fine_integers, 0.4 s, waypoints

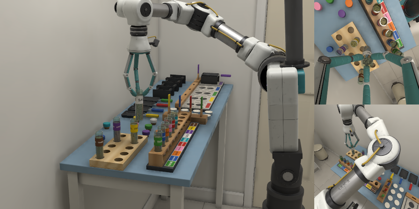R 526 -11 1086, 1 0 -100, -48 88 0, 22, tips 0 -16 198, 15 9 198, -16 9 199. Base. Camera 96 1334 1467, 25 -92 -29, -97 -26 0
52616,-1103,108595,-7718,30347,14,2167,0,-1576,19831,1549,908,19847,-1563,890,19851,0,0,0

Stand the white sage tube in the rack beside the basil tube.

44288,-16710,110290,-7434,30550,-14,697,0,-219,19392,-282,-250,19089,286,-252,19091,-3,-6,1
